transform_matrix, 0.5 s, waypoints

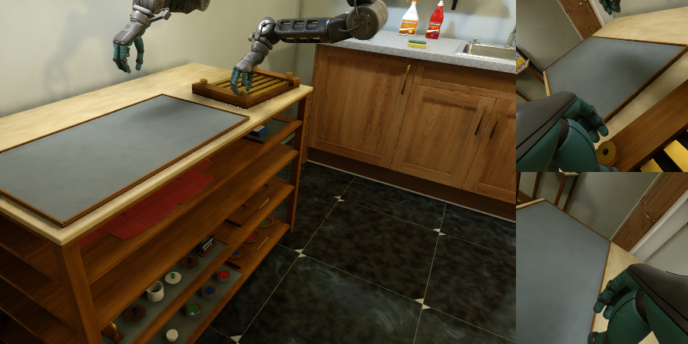R 384 -222 976, 0 0 -100, 100 -1 0, 26, tips 15 27 124, 24 67 125, 6 67 125, -10 40 66. L 84 -5 888, -1 -6 -100, -100 7 0, 42, tips 15 -18 125, 23 -75 125, 6 -75 125, -10 -40 66. Base. Camera 1091 824 1295, -70 -51 -50, -61 79 5
right matrix: 0.006 1.000 0.002 0.384 1.000 -0.006 0.003 -0.222 0.003 0.002 -1.000 0.976; gripper: 0.026; thumb: 0.015 0.027 0.124; index: 0.024 0.067 0.125; middle: 0.006 0.067 0.125; ring: -0.010 0.040 0.066
left matrix: -0.074 -0.997 -0.007 0.084 -0.996 0.074 -0.056 -0.005 0.057 0.003 -0.998 0.888; gripper: 0.042; thumb: 0.015 -0.018 0.125; index: 0.023 -0.075 0.125; middle: 0.006 -0.075 0.125; ring: -0.010 -0.040 0.066
base: 0.000 0.000 0.000

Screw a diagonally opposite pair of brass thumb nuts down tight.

right index: 0.024 0.067 0.126; middle: 0.006 0.067 0.126
left matrix: -0.074 -0.997 -0.007 0.084 -0.996 0.074 -0.055 -0.005 0.056 0.003 -0.998 0.920; index: 0.024 -0.076 0.125
